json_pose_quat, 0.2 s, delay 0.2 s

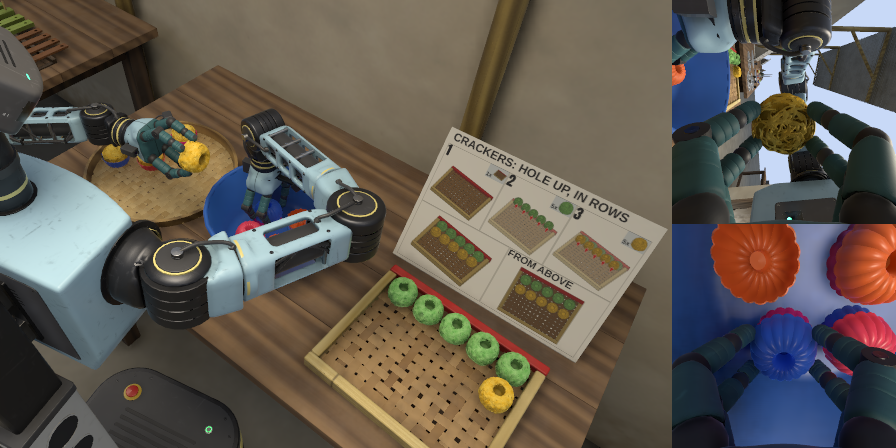R 464 -142 46, 0 0 -100, -100 6 0, 47, tips 19 -32 131, 19 32 131, -19 31 131, -19 -31 131. L 371 -30 231, -6 -99 9, 1 9 100, 38, tips 18 27 131, 19 -28 131, -19 -29 131, -19 29 131. Base. Camera -223 -549 908, 62 22 -75, 40 -91 6
{"right": {"position": [0.464, -0.142, 0.046], "rotation": [0.001, -0.685, 0.729, 0.000], "gripper": 0.047, "thumb": [0.019, -0.032, 0.131], "index": [0.019, 0.032, 0.131], "middle": [-0.019, 0.031, 0.131], "ring": [-0.019, -0.031, 0.131]}, "left": {"position": [0.371, -0.030, 0.231], "rotation": [0.738, 0.675, -0.020, -0.023], "gripper": 0.038, "thumb": [0.018, 0.027, 0.131], "index": [0.019, -0.028, 0.131], "middle": [-0.019, -0.029, 0.131], "ring": [-0.019, 0.029, 0.131]}, "base": [0.000, 0.000, 0.000]}

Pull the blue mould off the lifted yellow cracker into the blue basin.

{"right": {"position": [0.458, -0.139, 0.098], "rotation": [0.068, -0.682, 0.726, 0.062], "gripper": 0.054, "thumb": [0.019, -0.035, 0.131], "index": [0.019, 0.035, 0.131], "middle": [-0.019, 0.035, 0.131], "ring": [-0.019, -0.035, 0.131]}, "left": {"gripper": 0.024, "thumb": [0.018, 0.020, 0.129], "index": [0.019, -0.016, 0.128], "middle": [-0.019, -0.016, 0.128], "ring": [-0.019, 0.016, 0.128]}}
